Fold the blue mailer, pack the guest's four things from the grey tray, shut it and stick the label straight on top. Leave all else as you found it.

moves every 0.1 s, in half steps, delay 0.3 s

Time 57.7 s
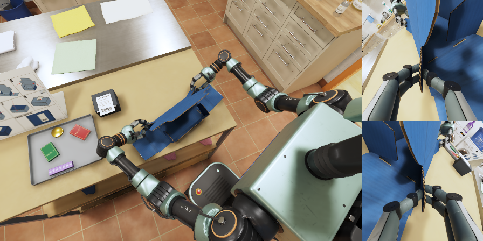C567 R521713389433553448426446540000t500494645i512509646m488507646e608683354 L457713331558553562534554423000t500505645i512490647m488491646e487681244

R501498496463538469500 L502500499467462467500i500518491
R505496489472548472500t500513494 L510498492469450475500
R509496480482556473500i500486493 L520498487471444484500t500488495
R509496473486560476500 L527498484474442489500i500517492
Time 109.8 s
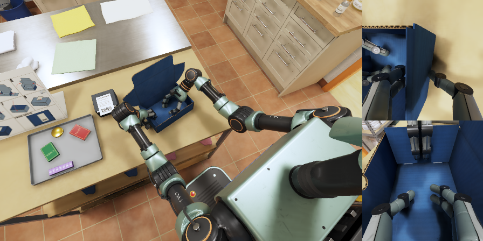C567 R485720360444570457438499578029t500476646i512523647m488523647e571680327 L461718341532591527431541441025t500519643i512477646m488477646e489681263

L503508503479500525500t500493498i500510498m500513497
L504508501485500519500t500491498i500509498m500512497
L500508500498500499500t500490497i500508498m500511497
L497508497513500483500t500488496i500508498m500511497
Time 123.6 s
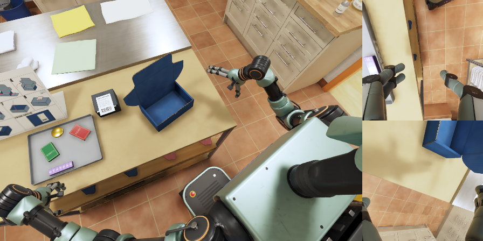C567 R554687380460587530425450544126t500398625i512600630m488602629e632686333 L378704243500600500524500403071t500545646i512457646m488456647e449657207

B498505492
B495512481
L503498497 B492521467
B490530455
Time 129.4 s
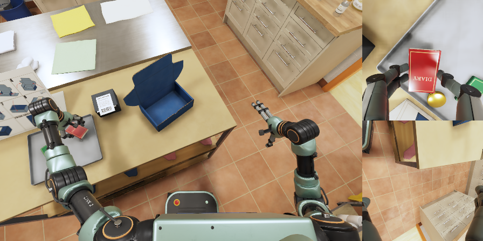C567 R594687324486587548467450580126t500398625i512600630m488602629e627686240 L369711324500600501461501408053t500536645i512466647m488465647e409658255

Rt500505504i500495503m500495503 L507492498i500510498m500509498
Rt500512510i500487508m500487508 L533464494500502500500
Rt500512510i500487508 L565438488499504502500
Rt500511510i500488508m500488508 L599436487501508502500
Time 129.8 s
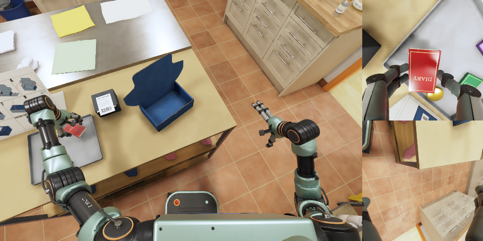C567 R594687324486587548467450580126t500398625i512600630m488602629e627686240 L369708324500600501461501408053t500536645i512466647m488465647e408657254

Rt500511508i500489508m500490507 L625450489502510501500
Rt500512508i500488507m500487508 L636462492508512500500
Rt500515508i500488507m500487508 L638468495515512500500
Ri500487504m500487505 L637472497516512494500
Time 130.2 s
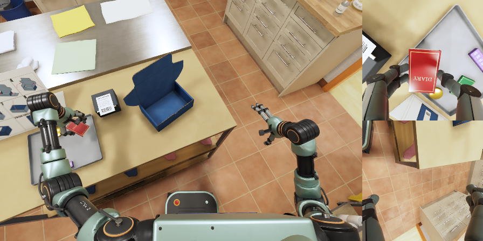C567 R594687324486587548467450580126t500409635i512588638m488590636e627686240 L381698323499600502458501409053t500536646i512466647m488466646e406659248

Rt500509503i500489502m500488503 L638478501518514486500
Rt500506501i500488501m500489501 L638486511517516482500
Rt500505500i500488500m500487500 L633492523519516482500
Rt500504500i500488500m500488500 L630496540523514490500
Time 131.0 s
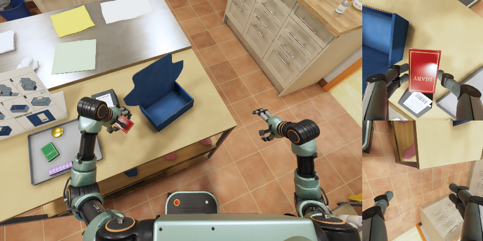C567 R594687324486587548467450580111t500431646i512559647m488560646e627687240 L437690327511596524443526422053t500536646i512466647m488466646e419675247

Rt500509500i500488500m500488500 L578502566500506525500
Rt500509500i500488500m500488500 L572502564492504529500
Rt500510500i500488500m500488500 L573504567486504523500
Rt500510500i500488500m500488500 L578504572479506517500
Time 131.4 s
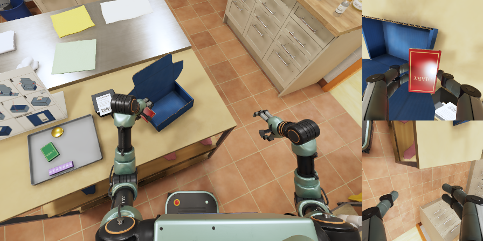C567 R594687324486587548467450580086t500442646i512545647m488546646e627687240 L460691343508593536435532431053t500536646i512466647m488466646e453686259

Rt500510500i500488500m500488500 L569504568479508511500
Rt500510500i500488500m500488500 L558508557480508505500
Rt500511500i500495500m500495500 L544512545481506501500
Rt500512500i500495500m500495500 L539510539482504499500
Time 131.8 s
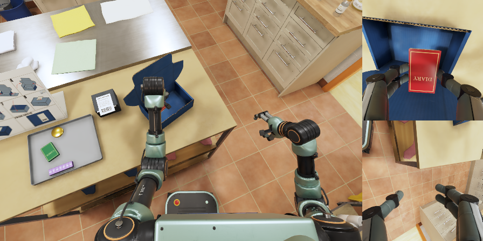C567 R594687324486587548467450580061t500454646i512532647m488532646e627686240 L476692357494596526429514431053t500536646i512466647m488466646e479677274

Rt500512500 L535524534484504498500
Rt500513499 L521560522
Rt500503499i500497500m500497500 L510592509
Rt500502500i500499500m500499500 L502604501
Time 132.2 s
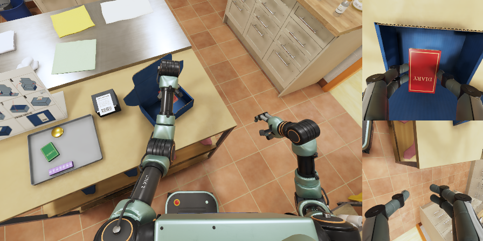C567 R594687324486587548467450580039t500466646i512522647m488523646e627686239 L487695368492599511425502434053t500536646i512466647m488466646e484661286

Rt500502500i500499500 L497590497
Rt500506499i500497499m500497499 L495562497
Rt500501500i500501500m500501500 L497534497
Rt500502500m500501500 L499514498
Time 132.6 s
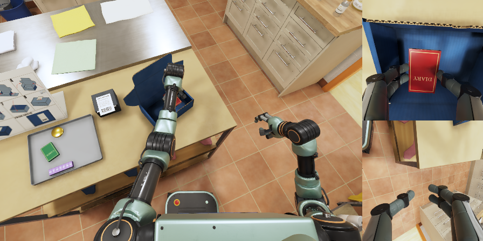C567 R594687324486587548467450580027t500475645i512519647m488520646e627686239 L491711371493599507424499435053t500536646i512466647m488466646e484658288

hold
hold
hold
hold
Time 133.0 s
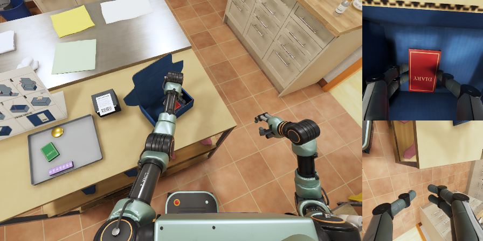C567 R594687324486587548467450580024t500478645i512519646m488519646e627686239 L491720371493599508424500435053t500536646i512466646m488466646e483659287

L497498495
hold
L497498495
hold
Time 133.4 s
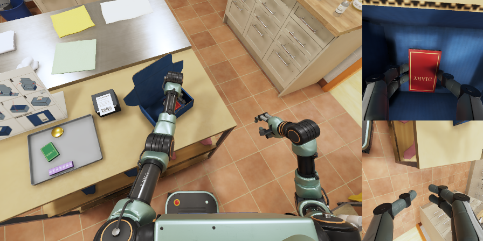C567 R594687324486587548467450580024t500479645i512520647m488520646e627686240 L491720371493599508424500435053t500536646i512466646m488466646e483659287

hold
Lt500490498i500508498m500507499
L497496497t500496500i500503500m500503500
Lt500501500i500499500m500499500
L499494498t500502500i500498500m500498500
L499484498t500503500i500497500m500497500
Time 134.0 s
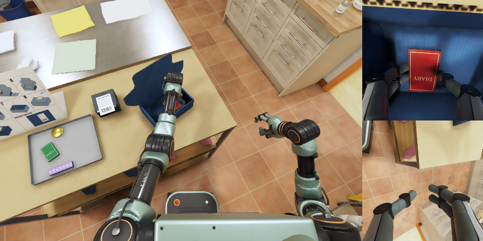C567 R594687324486587548467450580024t500479645i512520647m488520646e627686240 L490720371493599508424500435053t500536646i512466646m488466646e483660287

L499466498t500504500i500496500m500496500
L499432496t500506500i500493500m500493500
L497402495
L489392487504500501500
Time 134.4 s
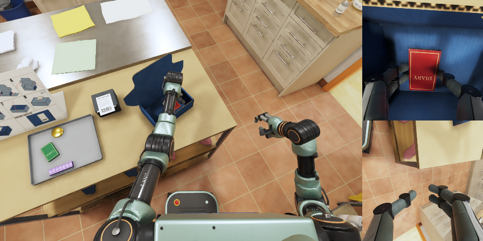C567 R594687324486587548467450580024t500479645i512520647m488520646e627686240 L490719371493599508424500435058t500539646i512464646m488464647e483660287

L477404477506500500500t500501500
L463444461511498499500
L449476451517498498500
L442494445519500497500
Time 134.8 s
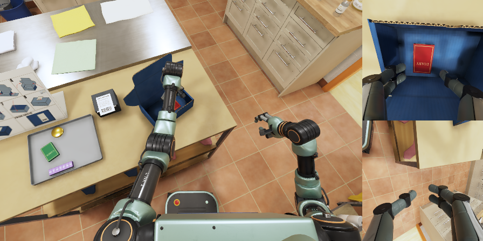C567 R594687324486587548467450580024t500479645i512520647m488520646e627686240 L489702370493599510424501435069t500544646i512458646m488458647e484659287

L436494438521500497500
L422494426523498498500
L414494417524500496500
L409494414516500494500
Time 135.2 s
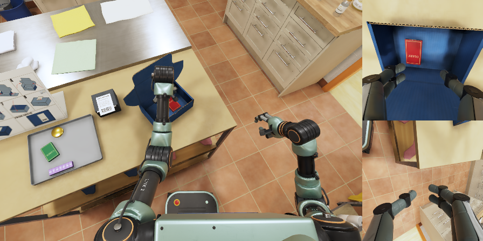C567 R594687324486587548467450580024t500479645i512520647m488520646e627686240 L480694362495598521425510435070t500544646i512458646m488457647e481672278

L404494411508500492500
L406494415
L413494423495500495500
L412494425488500499500
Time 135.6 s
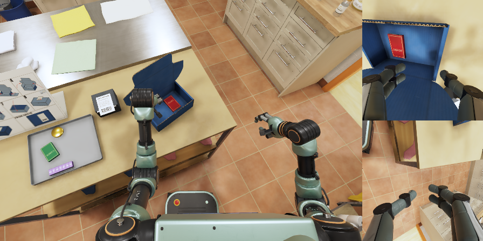C567 R594687324485587548467450580024t500479645i512520647m488520646e627686240 L463693346497593537425523437070t500544646i512457646m488457647e465687262

L401494420479498503500
L394494423473498507500
L383494428469498508500
L378496439467498506500
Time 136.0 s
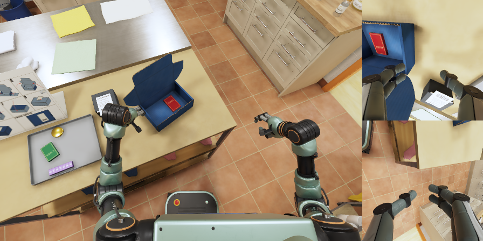C567 R594687324486587548467450580024t500479645i512520647m488520646e627686240 L444692329500594535426523437070t500544646i512457646m488457647e431684246

L373498448468498504500
L371500456471498501500
L367502463470498496500
L367506471477498494500
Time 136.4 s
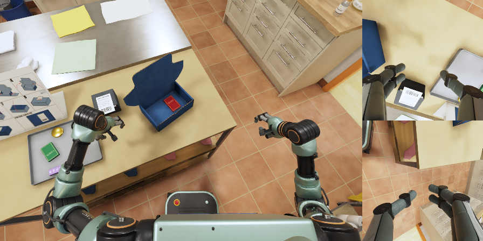C567 R594687324486587548467450580024t500479645i512520647m488520646e627686240 L421691314495599514426506433070t500544646i512457646m488457647e404663234

L368514476487498495500
L366520475494498498500
L370524476
L367526477504500501500
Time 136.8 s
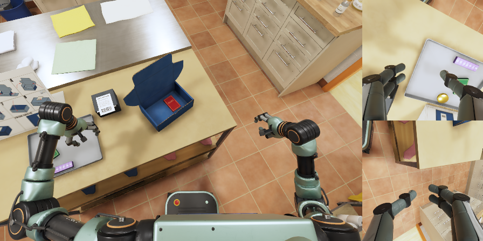C567 R594687324486587548467450580024t500479645i512520647m488520646e627686240 L393692306497600494427494432070t500544646i512457646m488457647e396649231

L371528480508500500500
L381526481510498501500
L403524483508498502500
L419520485508500502500
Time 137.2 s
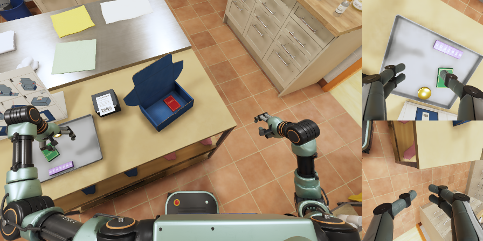C567 R594687324486587548467450580024t500479645i512520647m488520646e627686240 L364697302500600492428494431070t500544646i512457646m488457647e394646232

L435516489
L464508495503500503500
L492502500
L502498501
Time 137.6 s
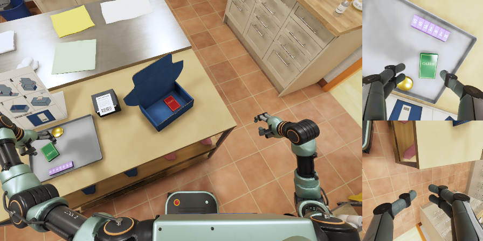C567 R594687324486587548467450580024t500479645i512520647m488520646e627686240 L342702298501600499428500430070t500544646i512457646m488457647e396646241

hold
hold
hold
hold
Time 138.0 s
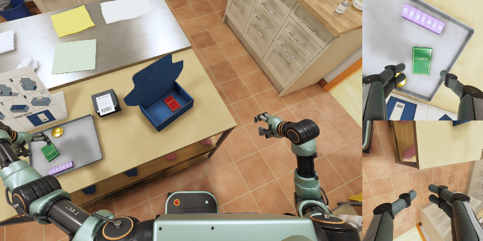C567 R594687324486587548467450580024t500479645i512520647m488520646e627686240 L337704297500600500428500430070t500544646i512457646m488457647e397644245

L504496499
L506496500
hold
hold
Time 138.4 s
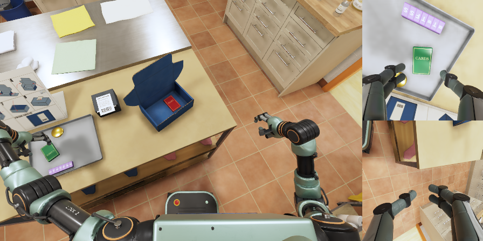C567 R594687324486587548467450580024t500479645i512520647m488520646e627686240 L337704298500600500428500430070t500544646i512457646m488457647e397645245

L505526497501502498500
L507554498
L509564498502502499500
L504556499
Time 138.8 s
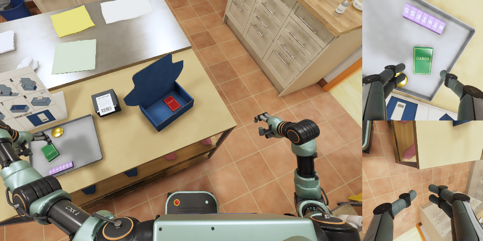C567 R594687324486587548467450580024t500479645i512520647m488520646e627686240 L338704298500600500428500430070t500544646i512457646m488457647e397645245

L503546497
L504540499
L503522497
L502506499
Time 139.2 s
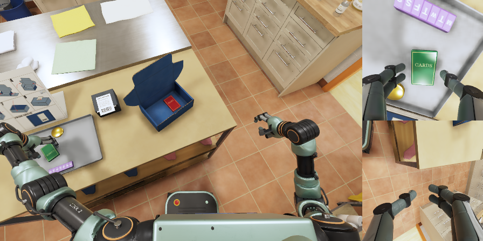C567 R594687324486587548467450580024t500479645i512520647m488520646e627686240 L338717298501600501427502431070t500544646i512457646m488457647e400648248

hold
hold
Lt500496500i500504500m500504500
Lt500488500i500512500m500512500
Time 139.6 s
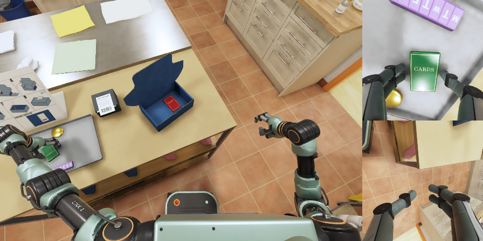C567 R594687324486587548467450580024t500479645i512520647m488520646e627686240 L339721298500600501427501431070t500545646i512457646m488457647e401648251

hold
Lt500488500i500511500m500512500
Lt500499500i500501500m500505500
Lt500496499i500502500m500501500
Lt500492498i500504499m500504499
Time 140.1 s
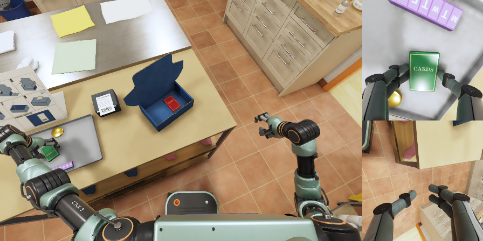C567 R594687324486587548467450580024t500479645i512520647m488520646e627686240 L338721298500600501427501431055t500538646i512466646m488466647e401648251

Lt500487498i500508499m500506499
Lt500487498m500507499
Lt500487498i500509499
Lm500508499
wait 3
L502502499
L502492499
L502476499
L501438496
L503412497
